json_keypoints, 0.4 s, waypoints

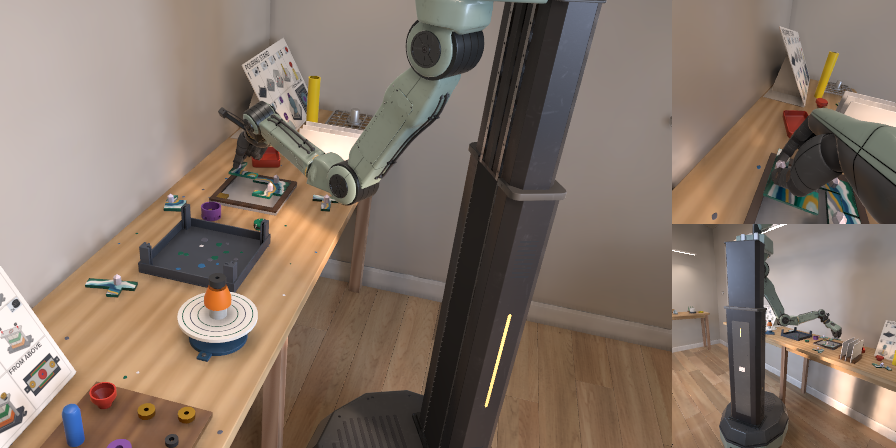R 438 -595 877, 38 -21 -90, -46 -89 1, 2, tips 20 41 148, 22 71 150, 8 54 77, -13 51 68. Base. Camera 516 1171 1678, -19 -85 -49, -98 17 8
{"arm": {"points": [392.5, -570.7, 985.2, 442.9, -585.6, 876.8, 432.8, -604.9, 877.0], "thumb": [19.5, 41.3, 148.3], "index": [21.5, 70.7, 149.9], "middle": [8.4, 53.7, 77.1], "ring": [-13.5, 50.9, 67.8]}, "base": [0.0, 0.0, 0.000]}

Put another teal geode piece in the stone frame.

{"arm": {"points": [393.2, -572.8, 975.9, 442.7, -585.2, 866.8, 433.6, -603.0, 866.5], "thumb": [20.6, 47.2, 147.0], "index": [22.5, 64.5, 148.8], "middle": [8.4, 53.8, 77.0], "ring": [-13.5, 51.0, 67.7]}}
